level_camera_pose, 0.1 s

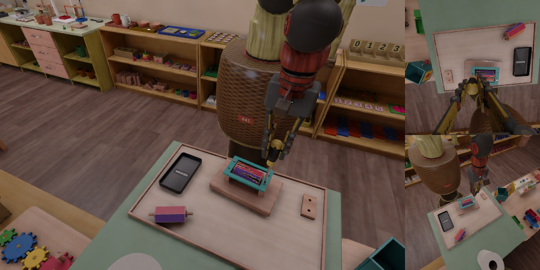R 174 379 389, -1 100 0, -88 -1 47, 24. Camera 1312, 0 65 76, 100 0 0
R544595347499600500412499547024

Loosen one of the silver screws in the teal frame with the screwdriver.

R543593347499600501423499563015
